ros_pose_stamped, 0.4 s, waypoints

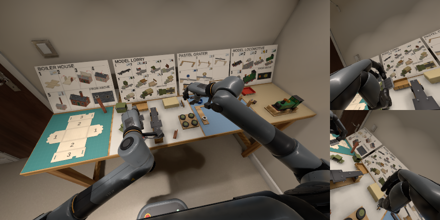R 551 -206 194, 26 11 -96, 83 49 28, 19, tips 17 29 123, 25 65 125, 6 64 124, -13 40 67. L 486 57 174, 58 -10 -81, -78 -35 -52, 12, tips 17 -26 108, 26 -64 109, 6 -44 65, -13 -42 58. Base. Camera 128 -12 609, 67 -11 -74, -16 -99 0
right_pose: {position: {x: 0.5506, y: -0.2055, z: 0.1945}, orientation: {x: 0.493, y: 0.859, z: 0.112, w: 0.086}}
right_gripper: {position: 0.0187}
right_thumb: {thumb_x: 0.0172, thumb_y: 0.0294, thumb_z: 0.1234}
right_index: {index_x: 0.0251, index_y: 0.0649, index_z: 0.1250}
right_middle: {middle_x: 0.0056, middle_y: 0.0644, middle_z: 0.1242}
right_ring: {ring_x: -0.0131, ring_y: 0.0401, ring_z: 0.0667}
left_pose: {position: {x: 0.4858, y: 0.0568, z: 0.1738}, orientation: {x: -0.771, y: 0.555, z: -0.280, w: 0.135}}
left_gripper: {position: 0.0116}
left_thumb: {thumb_x: 0.0170, thumb_y: -0.0261, thumb_z: 0.1080}
left_index: {index_x: 0.0255, index_y: -0.0645, index_z: 0.1091}
left_middle: {middle_x: 0.0056, middle_y: -0.0441, middle_z: 0.0654}
left_ring: {ring_x: -0.0135, ring_y: -0.0422, ring_z: 0.0582}
base: {forward: 0.0000, left: 0.0000, turn_left: 0.000}

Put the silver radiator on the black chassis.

right_pose: {position: {x: 0.5527, y: -0.1917, z: 0.2005}, orientation: {x: 0.540, y: 0.830, z: 0.125, w: -0.058}}
right_gripper: {position: 0.0179}
right_thumb: {thumb_x: 0.0169, thumb_y: 0.0290, thumb_z: 0.1232}
right_index: {index_x: 0.0249, index_y: 0.0646, index_z: 0.1245}
right_middle: {middle_x: 0.0056, middle_y: 0.0646, middle_z: 0.1242}
right_ring: {ring_x: -0.0131, ring_y: 0.0400, ring_z: 0.0670}
left_pose: {position: {x: 0.4948, y: 0.0371, z: 0.1998}, orientation: {x: -0.811, y: 0.453, z: -0.335, w: 0.160}}
left_gripper: {position: 0.0000}
left_thumb: {thumb_x: 0.0178, thumb_y: -0.0289, thumb_z: 0.1067}
left_index: {index_x: 0.0256, index_y: -0.0609, index_z: 0.1075}
left_middle: {middle_x: 0.0056, middle_y: -0.0440, middle_z: 0.0658}
left_ring: {ring_x: -0.0133, ring_y: -0.0422, ring_z: 0.0581}
base: {forward: 0.0000, left: 0.0000, turn_left: 0.001}
